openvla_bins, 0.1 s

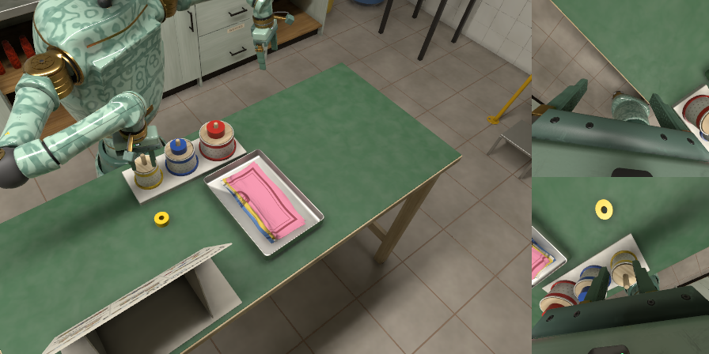R -341 -37 1153, -6 60 80, -96 19 -21, 43. L 10 -420 1437, 12 65 75, -34 74 -58, 110. Base. Camera 1905, 5 -60 -80

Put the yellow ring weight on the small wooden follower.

132 138 126 127 127 128 113 128 128 128 128 128 128 255 128 128 128
